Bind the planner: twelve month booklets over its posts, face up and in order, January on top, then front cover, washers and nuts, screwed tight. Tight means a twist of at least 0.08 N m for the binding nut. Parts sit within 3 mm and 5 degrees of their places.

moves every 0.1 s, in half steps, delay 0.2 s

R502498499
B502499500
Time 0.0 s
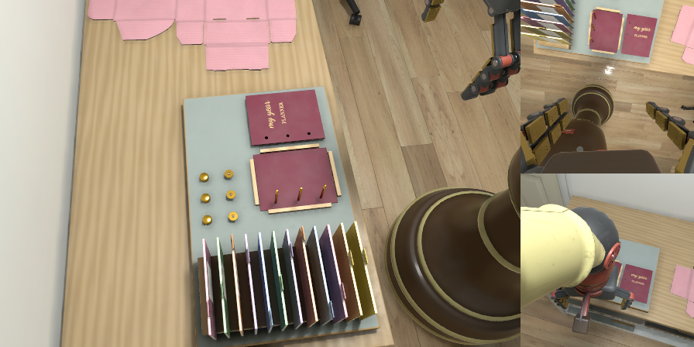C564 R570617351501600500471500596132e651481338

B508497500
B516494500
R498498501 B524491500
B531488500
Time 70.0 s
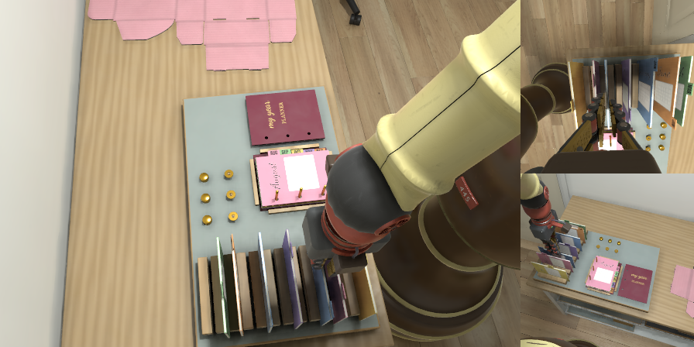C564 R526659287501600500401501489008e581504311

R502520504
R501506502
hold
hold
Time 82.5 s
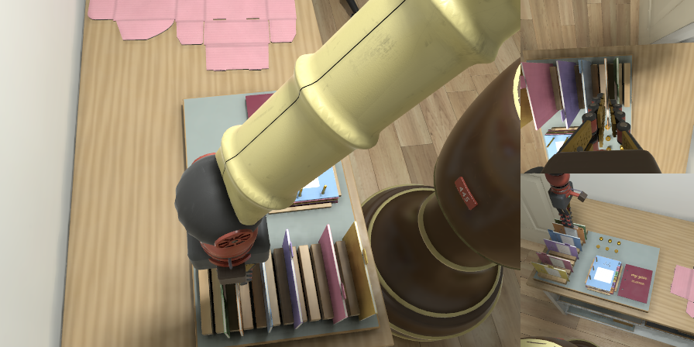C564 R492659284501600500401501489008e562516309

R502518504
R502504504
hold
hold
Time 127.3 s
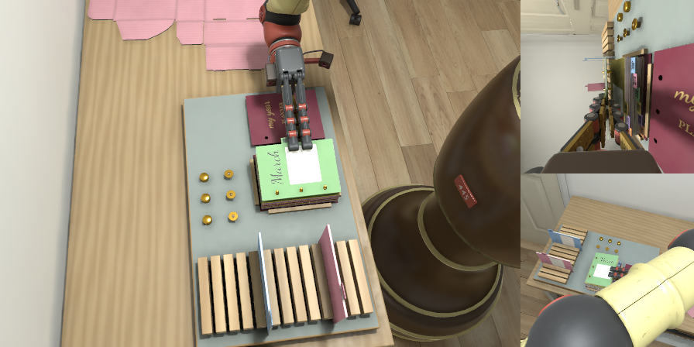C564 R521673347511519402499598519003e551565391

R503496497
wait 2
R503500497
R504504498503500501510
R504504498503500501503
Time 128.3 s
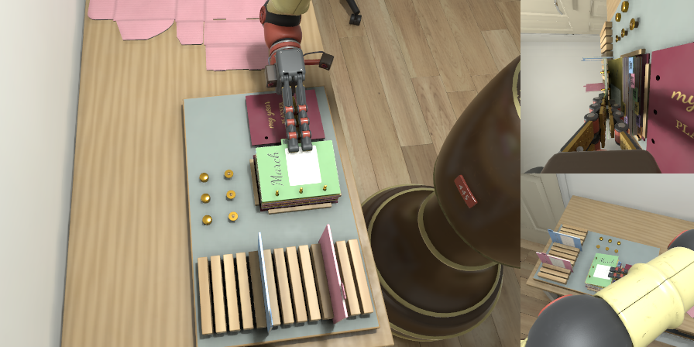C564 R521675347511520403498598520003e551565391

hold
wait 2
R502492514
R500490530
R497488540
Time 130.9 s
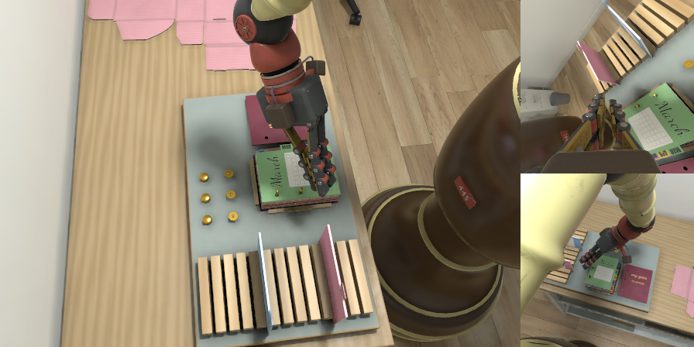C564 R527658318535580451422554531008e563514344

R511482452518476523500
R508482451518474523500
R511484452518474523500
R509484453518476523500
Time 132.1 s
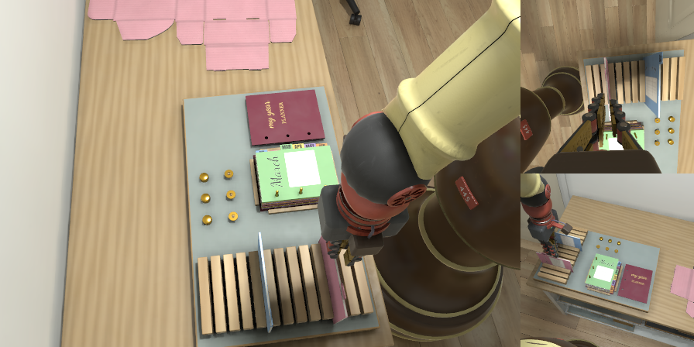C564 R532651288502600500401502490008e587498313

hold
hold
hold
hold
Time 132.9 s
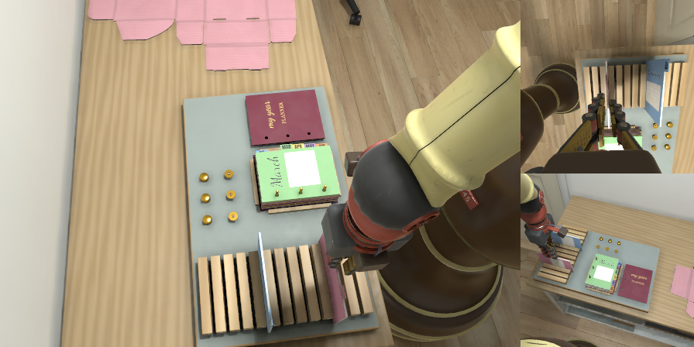C564 R532656287501600500401501489008e586499312

hold
hold
hold
R502512504
R502530504
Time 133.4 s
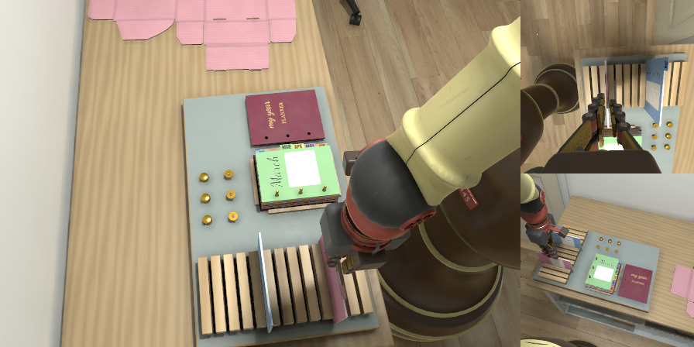C564 R532656288501600500401501489008e585500312

R502540504
R503536503500500500492
R503520503
R501504502
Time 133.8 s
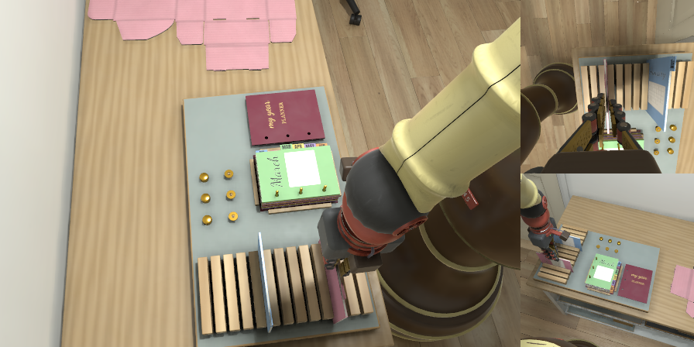C564 R532663288501600500401501489008e581504310

hold
hold
hold
hold
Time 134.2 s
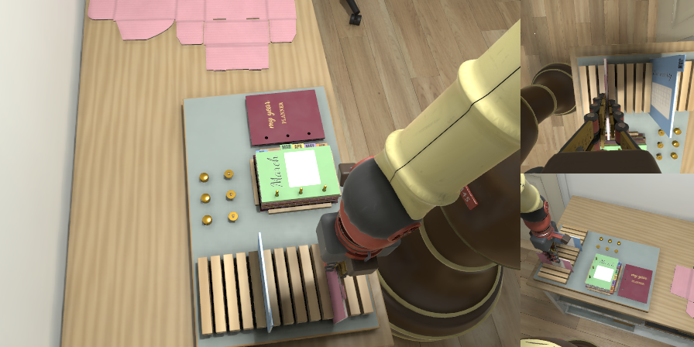C564 R532665288501600500401501489004e580505310

R501474502
R503448503
R502422506
R502412510498504496500
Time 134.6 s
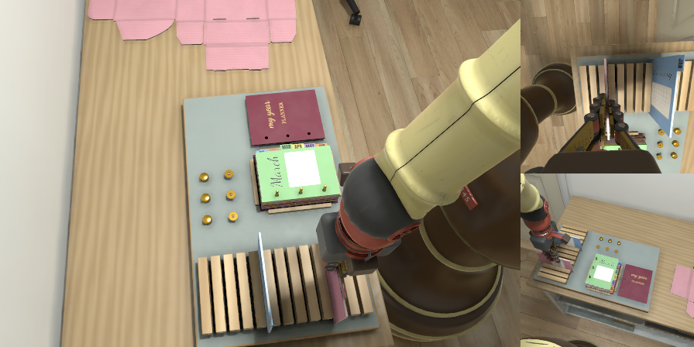C564 R531662288501600500401501489003e583502311

R498428522491512489500
R495458535485520480500
R491484541482524477500
R491496541482524477500
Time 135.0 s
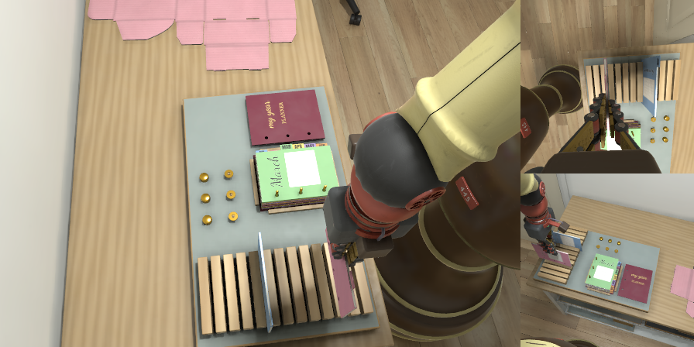C564 R532647290503600497400503493003e590495316

R495502541484524476500
R497502540484524476500
R498502542482526477500
R495504541483526479500
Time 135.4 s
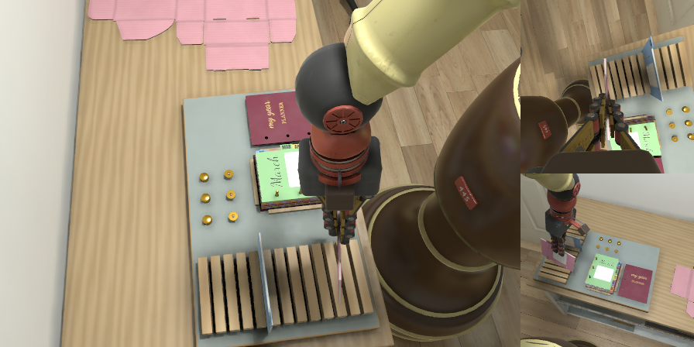C564 R530646299521596480403523511003e580498326

R493504542483524479500
R493506542482524477500
R495506541482524477500
R495506539483524479500
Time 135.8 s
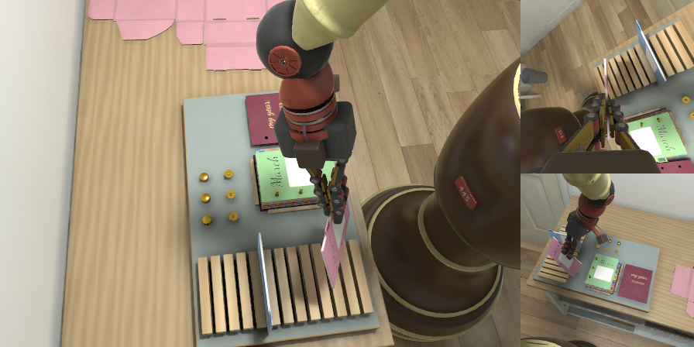C564 R529647308530588463412541524003e572505336

R496506538484524478500
R496508538484524478500
R495508539483524479500
R495508539482524477500
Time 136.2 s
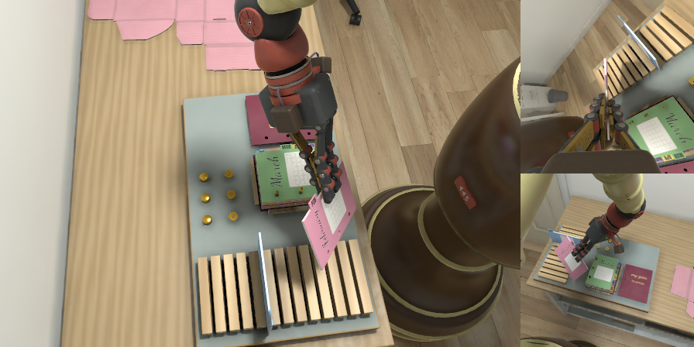C564 R527649316536576446426559533003e564513347

R496508536482524477500
R496510536483524479500
R496510536483524479500
R496510536482526477500
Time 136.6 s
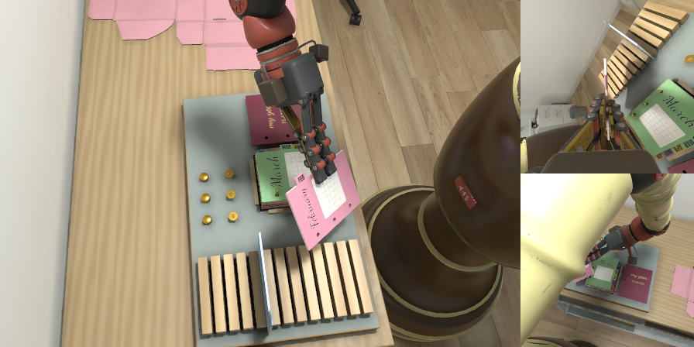C564 R525651325536561430444574536003e557523360

R494510537482526477500
R494512537483524479500
R494512537484524478500
R496512536484524478500
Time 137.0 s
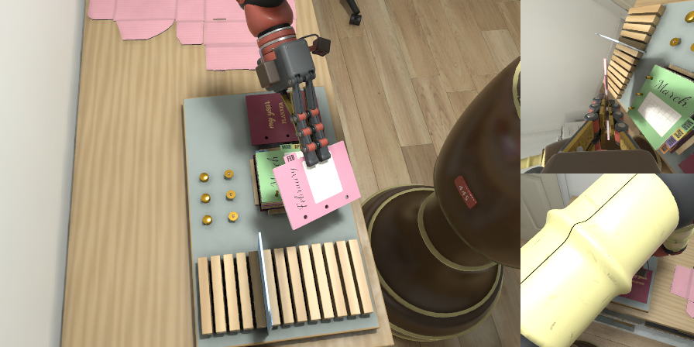C564 R524654333530545416464587534003e554535372

R494512537483524479500
R494516537483524479500
R495524535483524479500
R495534530486522482500
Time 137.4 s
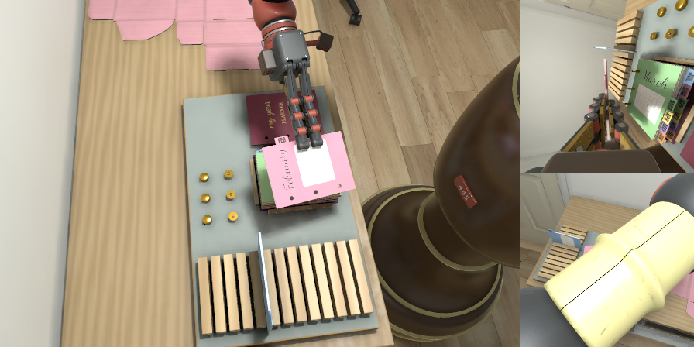C564 R522657341522532408482594528003e553543381

R499540518491514489500
R502536506
R503522497
hold
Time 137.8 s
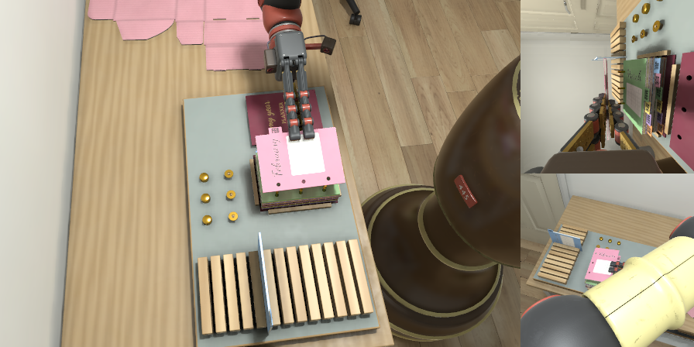C564 R521665348512518402499598518003e552559390

hold
hold
hold
hold
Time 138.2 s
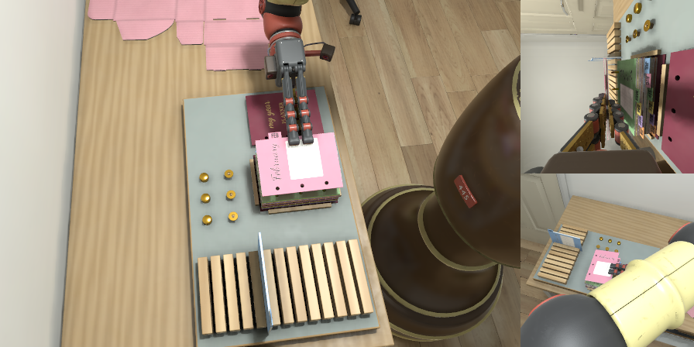C564 R521667347511519403498598519003e552559390

hold
R503496497
hold
hold
hold
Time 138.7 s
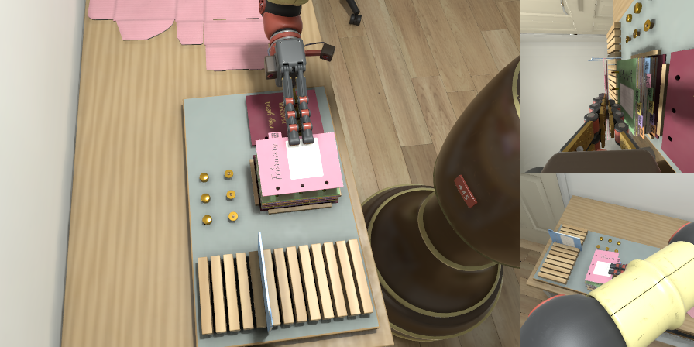C564 R521667347511519403498598519003e552559390

R504504498
R504512498
R502516499
R502514499
R504514498
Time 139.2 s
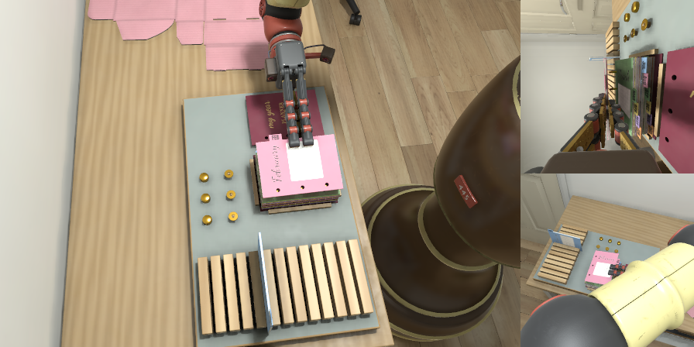C564 R521670347511519402498598519003e552562391

R504514498
hold
hold
hold
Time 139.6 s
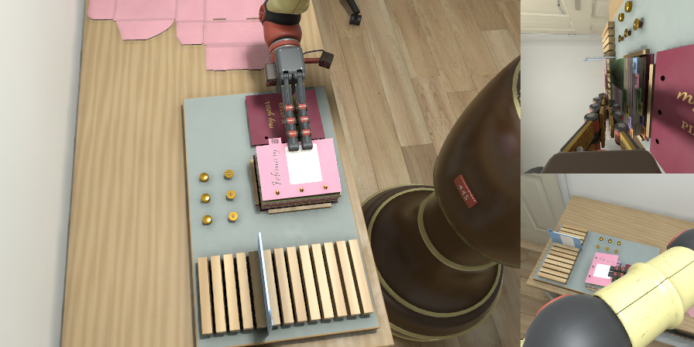C564 R521673347511519402498598519003e551565391

R502498499500500500510
R502500499502500499503
hold
hold
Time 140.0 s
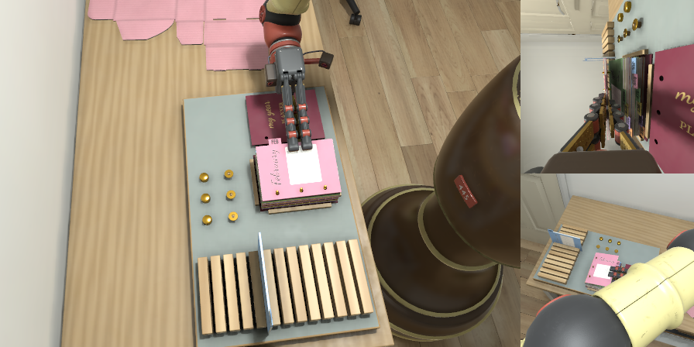C564 R521674347511520403499598520003e551565391

hold
hold
hold
hold
R500494515
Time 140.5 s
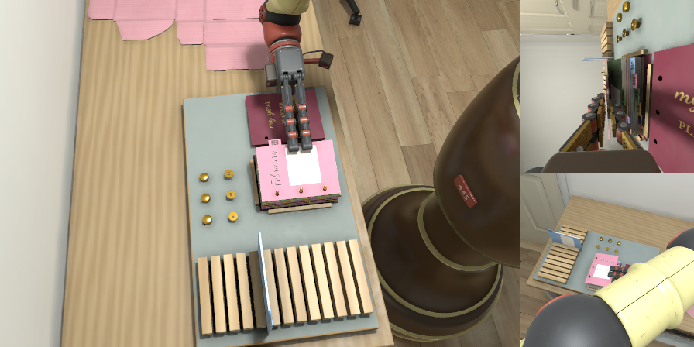C564 R521674347511520403499598520008e551565391

R499490529501500502500
R497480534502498504500
R495474524505494507500
R492474492512484514500
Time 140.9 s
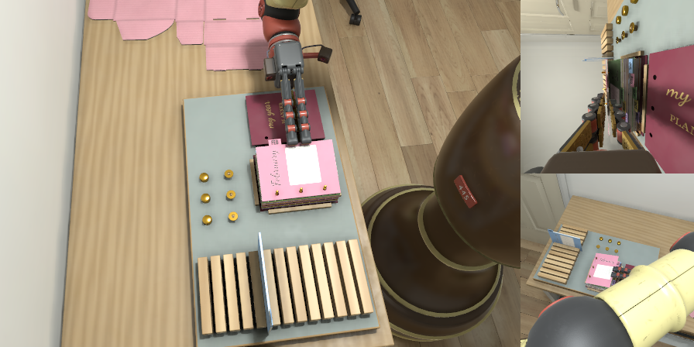C564 R520672352512520403498598520008e553564393

R493478462517476519500
R491478447518474523500
R493480447518474523500
R493480451519474525500
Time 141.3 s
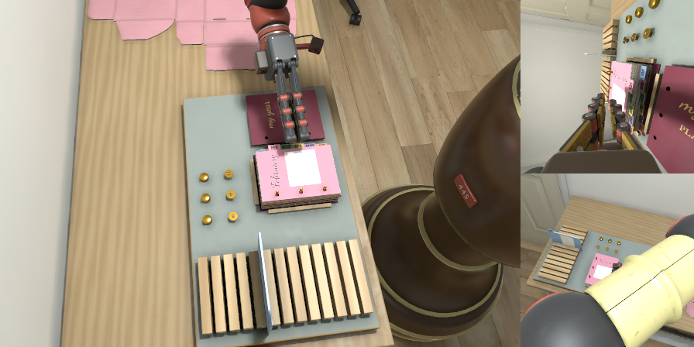C564 R518668347522533408481594529008e550554385

R493480453519474525500
R493478451518474523500
R492480449518474523500
R492482449518474523500
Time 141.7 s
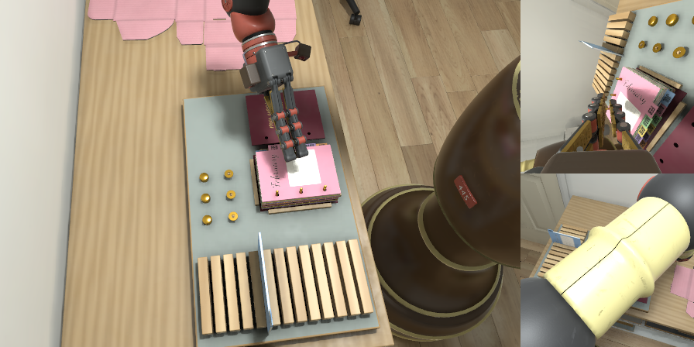C564 R516664336532550419459584536008e549542371

R492480449518474523500
R491480452519474525500
R491480452519474525500
R492482449518474523500
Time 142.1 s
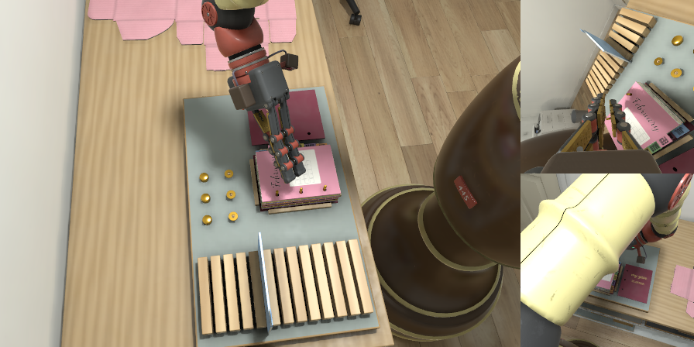C564 R514661327536564432441572536008e550534360

R490482450518476523500
R490482450518476523500
R491480452519474525500
R491482452519474525500
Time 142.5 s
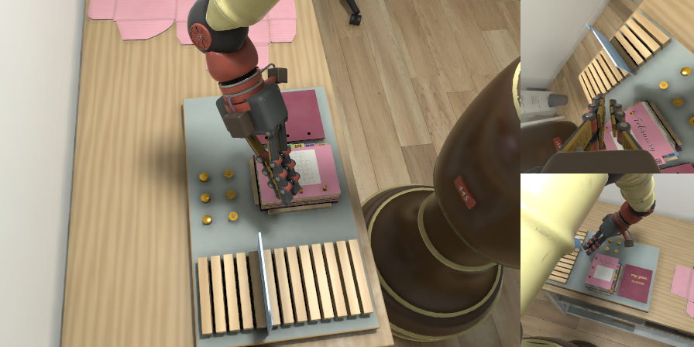C564 R511658315535580451421553531008e555522343

R490482450516474524500
R492484449518474523500
R491484452519474525500
R491482452519474525500
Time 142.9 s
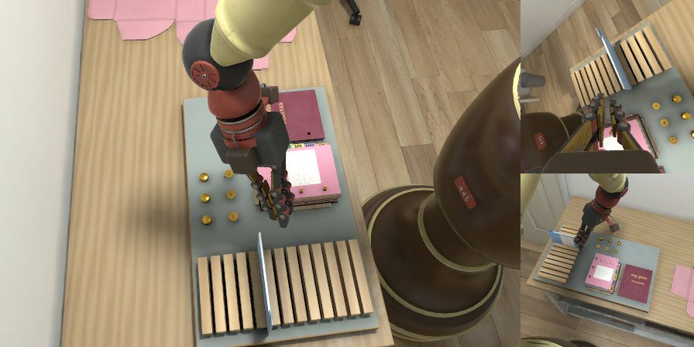C564 R508655304528591470408534520008e561514330

R491482452518476523500
R490484450518476523500
R488484451516474524500
R490488454516474524500
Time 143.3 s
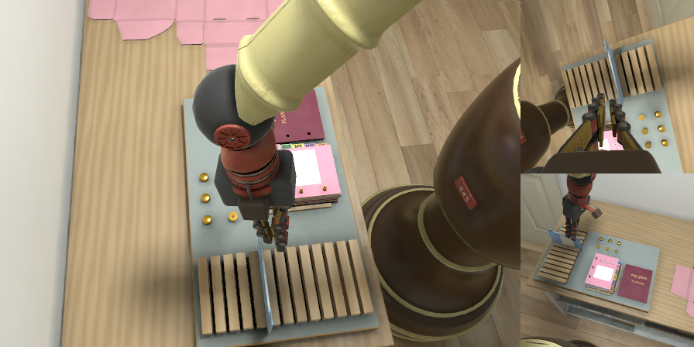C564 R506652294515598487401516505008e568509319

R491496458516478522500
R496516474511486515500
R498532490505494507500
R500524500
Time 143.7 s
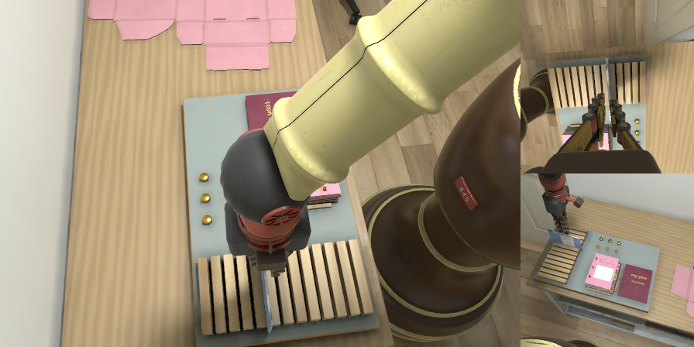C564 R504653284501600500401501490008e572508311

R499506503
hold
hold
hold
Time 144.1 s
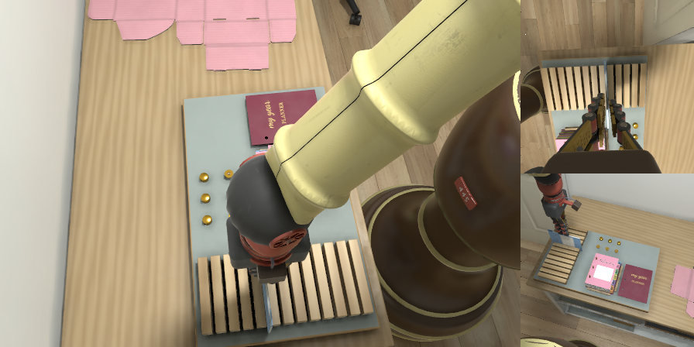C564 R503656284501600500401501489008e571510310

hold
hold
R500496506
hold
hold
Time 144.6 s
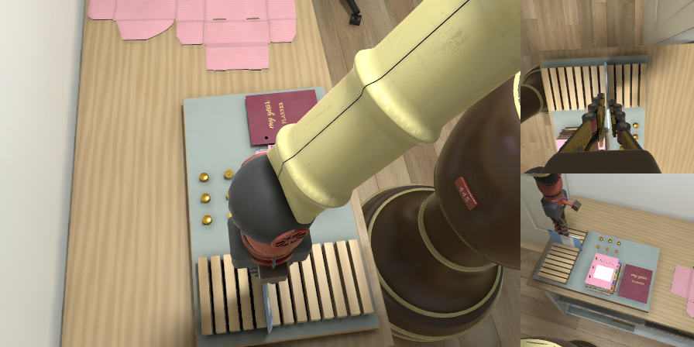C564 R503656284501600500401501489008e571510310

hold
R503514501
R502530499
R503538501
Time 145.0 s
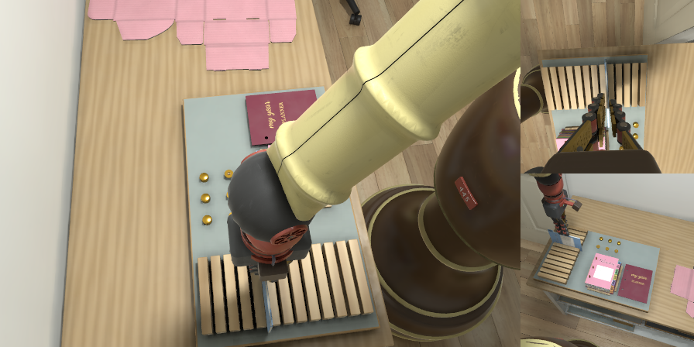C564 R503656285500600500401500489008e570510310

R501534502500500500492
R502520504
hold
R501496502
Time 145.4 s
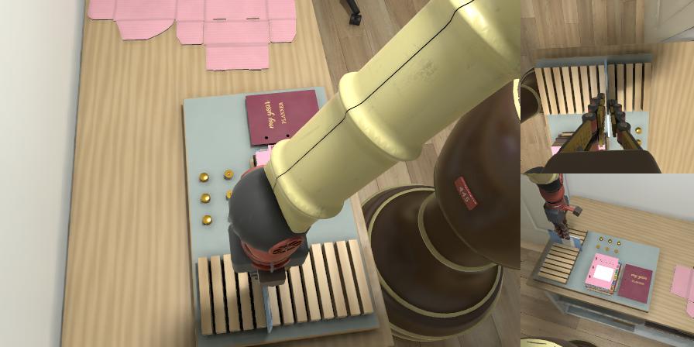C564 R503665284501600500401501489008e567515308

Re482494494
Re481494495
hold
hold
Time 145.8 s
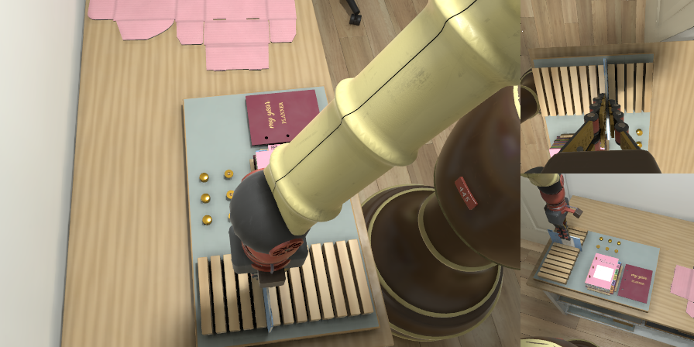C564 R503665284501600500401501489003e566514308

R503496503
hold
hold
hold
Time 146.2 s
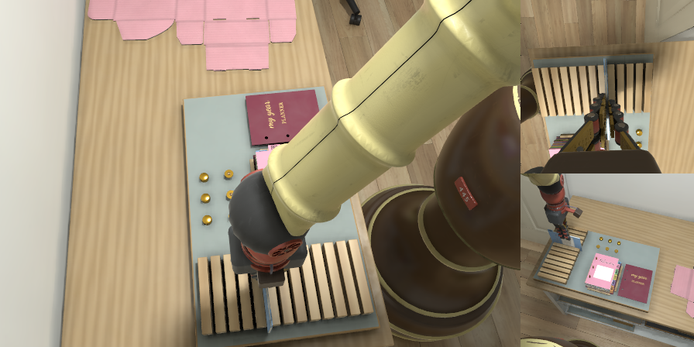C564 R503665284501600500401501489003e566514308

R501474502
R501448502
R502422506497500499500
R505412511497504497500
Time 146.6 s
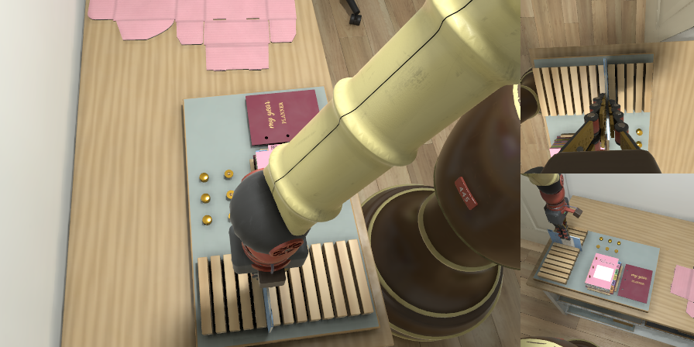C564 R503662284501600500401501489003e568510309

R507428523491512489500
R513456536485520480500
R509482544482524477500
R510496546482524477500
